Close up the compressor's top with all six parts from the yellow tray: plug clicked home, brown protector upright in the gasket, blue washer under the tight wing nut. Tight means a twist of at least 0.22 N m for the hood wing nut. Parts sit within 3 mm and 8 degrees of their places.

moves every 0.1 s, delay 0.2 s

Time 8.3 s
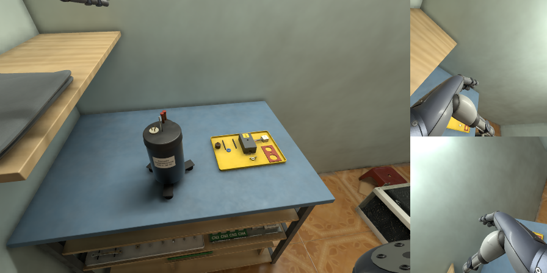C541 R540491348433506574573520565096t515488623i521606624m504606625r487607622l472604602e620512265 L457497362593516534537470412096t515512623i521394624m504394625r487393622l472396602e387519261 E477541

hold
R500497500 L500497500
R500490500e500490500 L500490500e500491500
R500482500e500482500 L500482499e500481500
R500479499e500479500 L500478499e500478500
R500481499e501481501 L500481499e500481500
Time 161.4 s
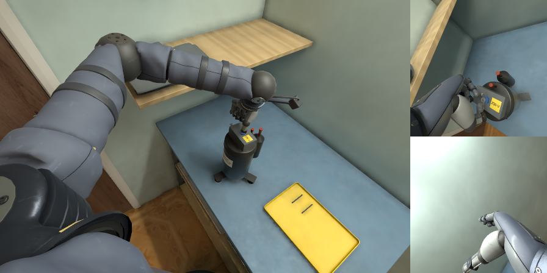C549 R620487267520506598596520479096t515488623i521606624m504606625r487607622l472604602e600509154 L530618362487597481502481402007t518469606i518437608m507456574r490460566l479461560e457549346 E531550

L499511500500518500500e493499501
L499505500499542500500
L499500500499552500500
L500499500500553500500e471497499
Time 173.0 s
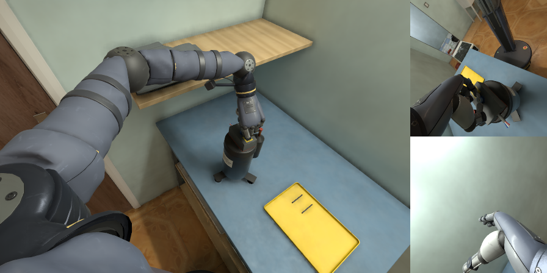C550 R620488267520506598596520479096t515488623i521606624m504606625r487607622l472604602e601509154 L532623363514597519499481598007t518469606i518437608m507456574r490460566l479461560e460555345 E531550

Li500501500
L500499500501502501500t499500500
Lt498500500
L500499500501496500500
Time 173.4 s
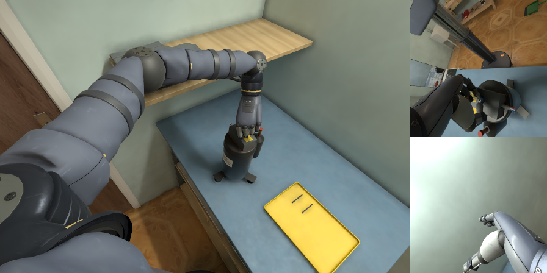C549 R620487267520506598596520479096t515488623i521606624m504606625r487607622l472604602e600509154 L532623363519597514527481595007t518469606i518437607m507456574r490460566l479461560e465554345 E531550

L501497500501477500500
L501493501500456500500t499500500i500500501
L499491501500446500500e464493503
L498490501500445500500t501500500e465488502
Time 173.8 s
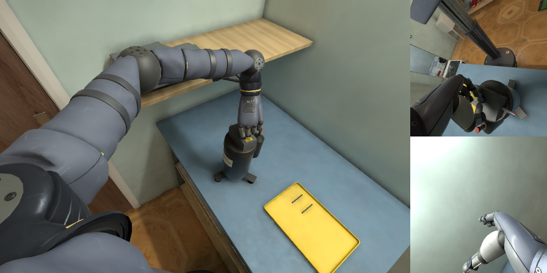C550 R620488267520506598596521479096t515488623i521606624m504606625r487607622l472604602e600509154 L532621363513597520493481598007t516469606i518438607m507456574r490460566l479461560e459554346 E531550

L499492501500447499500e467486500
L499495500500449499500
L500497500500453499500
L500499500500457499500
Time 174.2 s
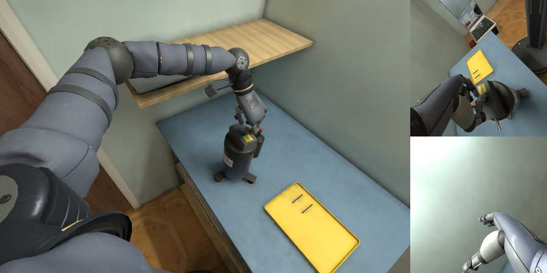C550 R620487267520506598596520479096t515488623i521606624m504606625r487607622l472604602e601509154 L531618364496597524431480570007t517469606i518437608m507456574r490460566l479461560e449550346 E531550

L499500500500461500500e494484499
L499500500500463500500
L500499500500464500500
L500500499500465500500e504486499
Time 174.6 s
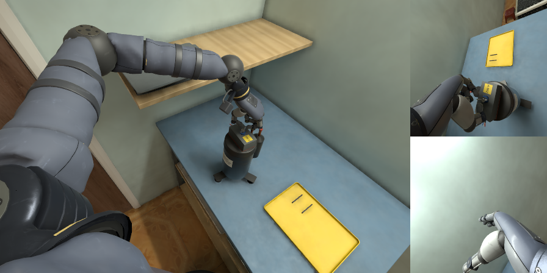C550 R620488267520506598596520479096t515488623i521606624m504606625r487607622l472604602e601509154 L530618364482597516402481509007t517469606i518437608m507456574r490460566l479461560e442543345 E531550

L500500500500464500500
L499500500500461500500
L499499500500457500500
L499500500500453500500e520496501
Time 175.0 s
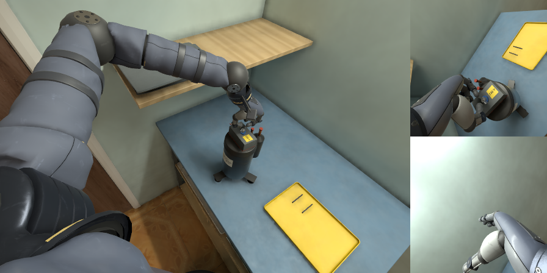C549 R620487267520506598596520479096t515488623i521606624m504606625r487607622l472604602e600509154 L530618363476597504412480456007t517469606i518437608m507456574r490460566l479461560e444538345 E531550

L500500499500448500500
L500500499500446500500e530498500
L500502499500446500500
L500503499500450501500
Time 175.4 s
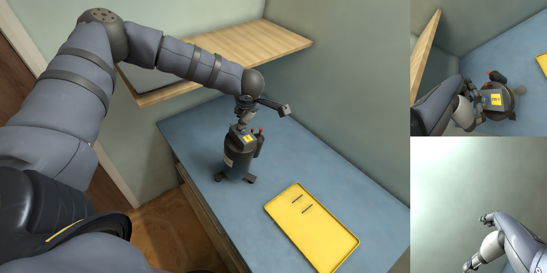C550 R620487267520506598596520479096t515488623i521606624m504606625r487607622l472604602e601509154 L530618362480597487466481408007t517469606i518437608m507456574r490460566l479461560e454537345 E531550

L500510499500468501500
L499515499500491501500
L499511500500520500500e493502501
L500505500499543500500e480494501
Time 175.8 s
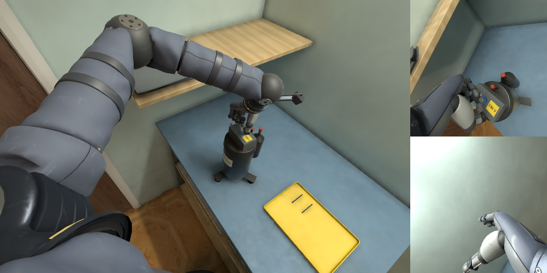C550 R620487267520506598596521479096t515488623i521606624m504606625r487607622l472604602e600509154 L530622362488597480511481402007t517469606i518437608m507456574r490460566l479461560e462541345 E531550

L500500501500553500500e472493501
L500499500500555499500
L500500500500553499500i500500499
L500500500500549500500e478499499
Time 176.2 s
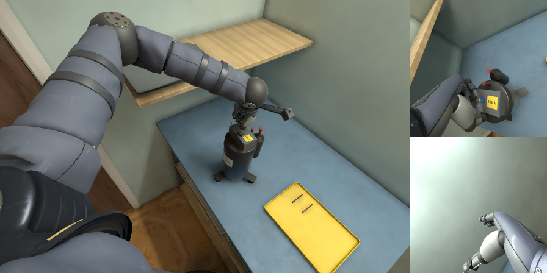C549 R620487267520506598596520479096t515488623i521606624m504606625r487607622l472604602e601509154 L530623363477597493444481419007t518469606i518437609m507456574r490460566l479461560e452539346 E531550

L500500500500545500500
L501500500499541499500
L501499500499537499500
L500499500500535499500
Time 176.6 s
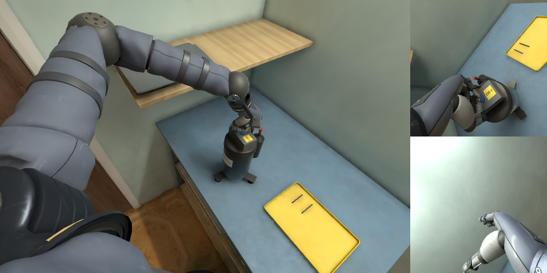C550 R620487267520506598596520479096t515488623i521606624m504606625r487607622l472604602e600509154 L530623363477597509406480473007t518469606i518436608m507456574r490460566l479461560e445540345 E531550

L501500500500535500500i500501499
L501500500500536500500
L500500500500539500500t499500501
L500500500500542500500i500502500e508514501
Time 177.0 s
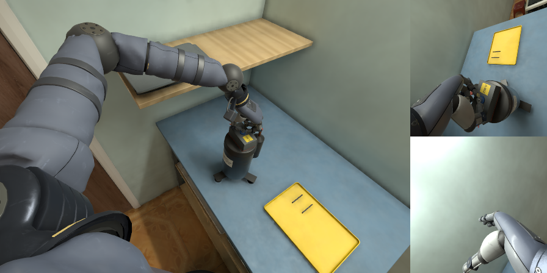C550 R620487267520506598596520479096t515488623i521606624m504606625r487607622l472604602e601509154 L531623363484597518404480518008t518469606i518437608m507456574r490460566l479461560e443543345 E531550

L500500500500546500500
L501500500500549500500
L500500499500552500500e529511501
L500500499500555500500t499500499
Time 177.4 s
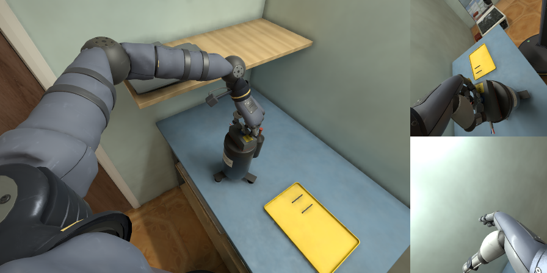C549 R620487267520506598596520479096t515488623i521606624m504606625r487607622l472604602e601509154 L531623364500597524442481579007t518469607i518437608m507456574r490460566l479461560e449552346 E531550

L500500500500556501500e539503498
L500501499500552501500
L500500500500532501500
L500500500501512501500
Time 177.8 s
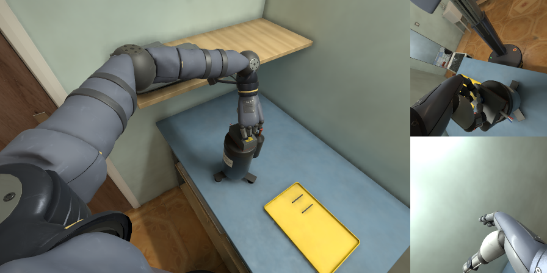C550 R620487267520506598596520479096t515488623i521606624m504606625r487607622l472604602e600509154 L532623363516597517508481598007t518469607i518437608m507456574r490460566l479461560e460554346 E531550

Li500499500
hold
L500499500500496501500
L501497500500476500500e485495502
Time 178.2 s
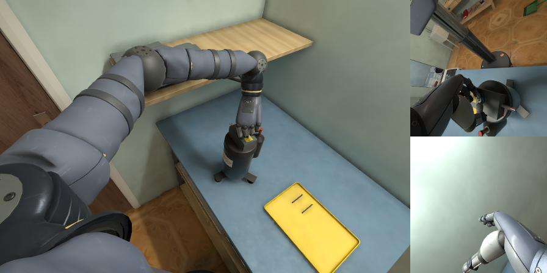C550 R620487267520506598596520479096t515488623i521606624m504606625r487607622l472604602e601509154 L532623363519597514527481594007t518469606i518437608m507456574r490460566l479461560e465554345 E531550

L501494501500456500500
L499490501500447500500
L498490501500445500500e462489501
L498491501500446500500t501500500e466485500
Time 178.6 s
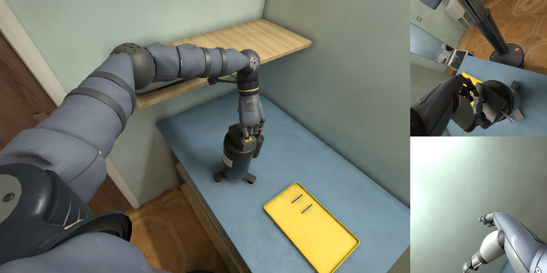C550 R620488267520506598596521479096t515488623i521606624m504606625r487607622l472604602e600509154 L532621363508597522474481595007t517469606i518437608m507456574r490460566l479461560e455552346 E531550

L499494501500449500500e474485499
L500498500500453499500e479484498
L501499500501457499500
L500500500500460500500
